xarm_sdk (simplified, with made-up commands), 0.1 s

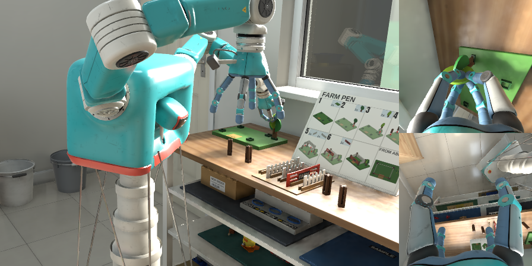R 399 -272 337, 0 0 -100, 0 100 0, 126, tips 0 -73 123, 72 0 123, 0 72 123, -72 0 123. L 353 621 116, 26 40 -88, 25 -91 -34, 4, tips 0 9 122, 9 0 123, 0 -9 123, -9 0 122. Base. Camera 550 -1124 524, -28 92 -27, 96 29 2
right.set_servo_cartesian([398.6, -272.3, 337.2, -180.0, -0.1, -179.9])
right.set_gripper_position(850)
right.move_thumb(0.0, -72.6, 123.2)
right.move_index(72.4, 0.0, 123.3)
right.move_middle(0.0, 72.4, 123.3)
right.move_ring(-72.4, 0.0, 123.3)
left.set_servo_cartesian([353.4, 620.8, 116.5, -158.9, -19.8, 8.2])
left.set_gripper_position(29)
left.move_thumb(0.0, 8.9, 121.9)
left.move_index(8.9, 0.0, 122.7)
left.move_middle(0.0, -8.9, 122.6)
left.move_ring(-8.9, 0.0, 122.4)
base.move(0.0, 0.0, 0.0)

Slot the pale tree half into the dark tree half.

right.set_servo_cartesian([398.6, -272.4, 337.2, -180.0, -0.1, -179.9])
left.set_servo_cartesian([353.0, 620.7, 105.2, -158.9, -19.9, 8.2])
left.set_gripper_position(0)
left.move_thumb(0.0, -5.7, 112.5)
left.move_index(-14.0, 0.0, 106.7)
left.move_middle(0.0, 13.1, 106.7)
left.move_ring(13.0, 0.0, 107.5)
